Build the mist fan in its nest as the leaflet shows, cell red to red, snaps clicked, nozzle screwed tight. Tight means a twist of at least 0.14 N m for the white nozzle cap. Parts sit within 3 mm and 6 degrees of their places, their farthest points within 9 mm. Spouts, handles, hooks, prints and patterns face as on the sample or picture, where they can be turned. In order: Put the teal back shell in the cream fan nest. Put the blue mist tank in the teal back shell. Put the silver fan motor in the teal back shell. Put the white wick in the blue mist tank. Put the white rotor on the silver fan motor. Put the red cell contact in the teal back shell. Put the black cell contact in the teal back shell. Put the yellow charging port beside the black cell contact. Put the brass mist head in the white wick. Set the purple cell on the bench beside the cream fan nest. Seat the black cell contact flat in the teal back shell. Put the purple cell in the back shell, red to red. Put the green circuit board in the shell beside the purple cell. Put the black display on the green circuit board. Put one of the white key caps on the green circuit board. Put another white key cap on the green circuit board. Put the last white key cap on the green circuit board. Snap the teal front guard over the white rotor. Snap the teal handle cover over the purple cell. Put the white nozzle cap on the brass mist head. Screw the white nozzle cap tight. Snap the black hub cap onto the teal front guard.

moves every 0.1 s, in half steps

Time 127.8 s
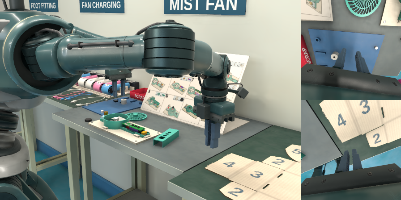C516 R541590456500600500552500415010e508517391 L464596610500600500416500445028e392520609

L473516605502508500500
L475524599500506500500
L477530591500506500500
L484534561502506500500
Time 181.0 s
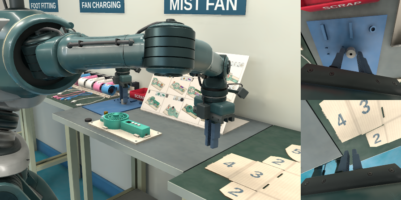C516 R541590456500600500552500415010e508517391 L468607627500600500541500409037e399526609

L500500500500500500484
hold
hold
hold
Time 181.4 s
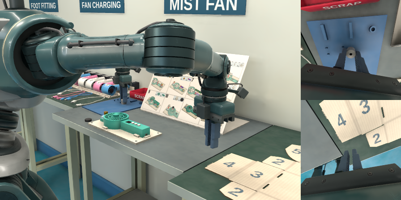C516 R541590456500600500552500415010e508517391 L468607627500600500541500409025e399526609

hold
hold
L500500498500500500494
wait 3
L500484500500498500500
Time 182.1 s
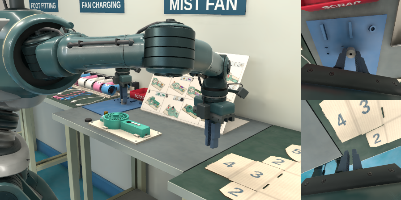C516 R541590456500600500552500415010e508517391 L468607627500600500541500409025e399526609

L500466496500492500500
L495448474500484500500
L490440450500476500500
L486448426500470500500
